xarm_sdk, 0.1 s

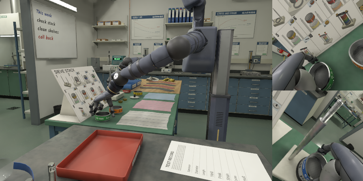R 651 -54 921, 1 0 -100, 100 -1 1, 71, tips 15 4 124, 24 89 126, 6 90 126, -10 43 56, -22 42 51. L 518 448 854, 0 0 -100, -100 0 0, 96, tips 15 9 124, 23 -103 125, 6 -104 125, -10 -40 66, -21 -39 59. Base. Camera 118 1311 1150, 25 -95 -18, -97 -25 1
right.set_servo_cartesian([650.6, -53.5, 920.9, 179.7, -0.1, 89.5])
right.set_gripper_position(625)
right.move_thumb(15.1, 4.3, 124.5)
right.move_index(24.1, 89.3, 125.8)
right.move_middle(5.6, 90.4, 125.6)
right.move_ring(-10.3, 42.9, 55.6)
right.move_little(-22.0, 41.7, 50.6)
left.set_servo_cartesian([517.8, 447.8, 853.7, -179.7, 0.0, -90.1])
left.set_gripper_position(850)
left.move_thumb(15.1, 9.5, 123.7)
left.move_index(23.3, -103.3, 125.1)
left.move_middle(6.0, -103.8, 125.4)
left.move_ring(-9.8, -40.4, 65.8)
left.move_little(-21.5, -39.0, 59.4)
base.move(0.0, 0.0, 0.0)

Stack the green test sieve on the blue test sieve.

right.set_servo_cartesian([650.7, -53.5, 920.6, 179.7, -0.1, 89.5])
right.set_gripper_position(489)
right.move_thumb(16.1, 27.3, 123.5)
right.move_index(23.1, 78.3, 125.8)
right.move_middle(5.6, 79.4, 124.6)
right.move_ring(-10.7, 42.3, 56.1)
right.move_little(-21.2, 40.9, 51.1)
left.set_servo_cartesian([517.9, 447.7, 853.8, -179.7, 0.0, -90.2])
left.set_gripper_position(835)
left.move_thumb(15.1, 5.5, 124.7)
left.move_index(23.3, -101.3, 125.1)
left.move_middle(6.0, -101.8, 125.4)
left.move_ring(-9.9, -40.4, 65.3)
left.move_little(-21.1, -39.1, 58.9)
